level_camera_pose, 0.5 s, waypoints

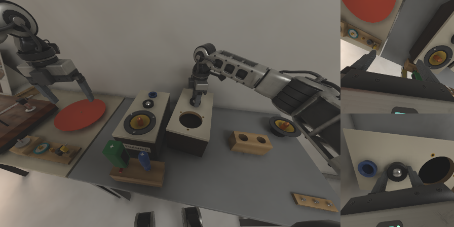R 122 345 433, 0 100 0, 1 0 -100, 53. L -336 239 311, 0 100 0, 100 0 9, 110. Base. Head -5 45. Camera 1253, 0 71 71, 100 0 0
R530586358500600500501500400053 L416560328500600500600500509110 B500500500 E500500

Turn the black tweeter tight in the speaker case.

R530586358500600500472500404068
